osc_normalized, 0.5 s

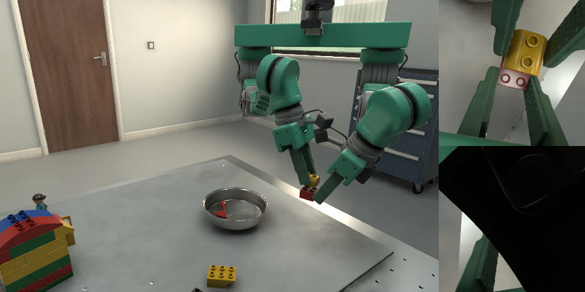R 624 68 102, 9 37 -93, 97 -24 0, 31. L 633 93 71, -11 -46 -88, -97 25 0, 31. Base. Camera 1256 100 399, -88 -34 -34, -36 93 0

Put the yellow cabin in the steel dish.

[0.034, -0.053, 0.011, 0.001, 0.001, -0.028, 1.00, 0.000, 0.000, 0.000, 0.000, 0.000, 0.000, 1.00, 0.000, 0.000, 0.000]
